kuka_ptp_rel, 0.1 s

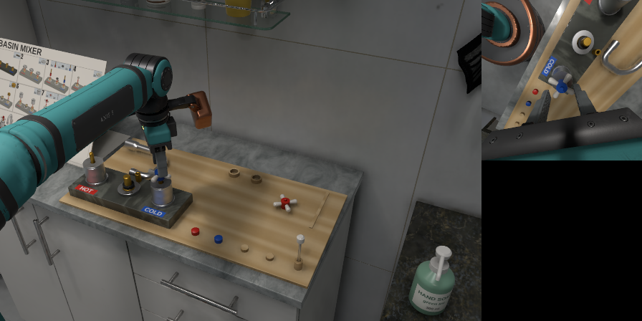R joints 8 -12 108 0 84 50, 530 -66 144, 1 0 -100, 85 53 0, 45. Base. Camera -285 -425 779, 80 17 -58, 20 -98 -1

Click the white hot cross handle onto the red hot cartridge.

PTP_REL {A1 2.28, A2 0.76, A3 -0.75, A4 0.03, A5 -0.01, A6 -4.62}
GRIP(49.6)
